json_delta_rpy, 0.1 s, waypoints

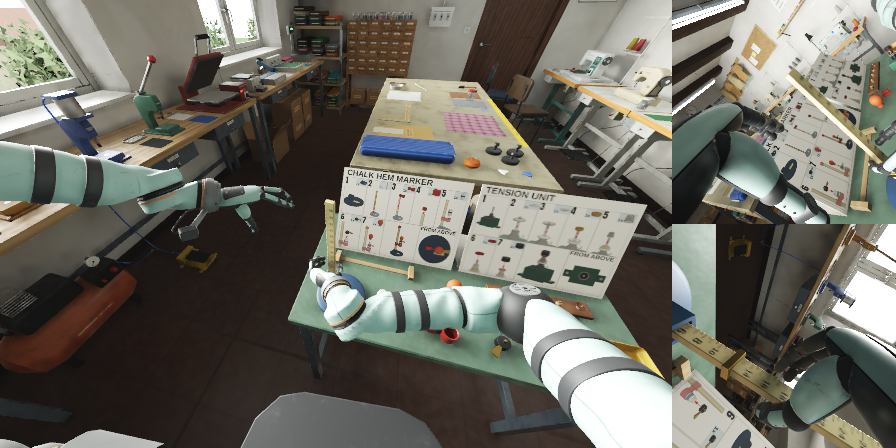R 453 83 167, 90 -18 -40, 17 98 -6, 35, tips 13 15 104, 18 63 106, 3 63 105. L 450 213 327, 24 -38 -89, -47 76 -45, 81, tips 13 10 103, 18 -89 104, 3 -89 105. Base. Camera 100 14 666, 71 11 -70, 14 -99 -1

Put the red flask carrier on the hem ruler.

{"right": {"position": {"x": -21.2, "y": 7.0, "z": 0.0}, "grip": 0.47, "thumb": {"thumb_x": 0.0, "thumb_y": -1.0, "thumb_z": 0.0}, "index": {"index_x": 0.0, "index_y": 1.0, "index_z": 0.0}, "middle": {"middle_x": 0.0, "middle_y": 2.0, "middle_z": 0.0}}, "left": {"position": {"x": 0.4, "y": -0.2, "z": 0.1}, "rotation": {"roll": -0.6, "pitch": 0.5, "yaw": 0.3}}, "base": {"forward": 0.8, "left": 0.6, "turn_left": 0.0}}
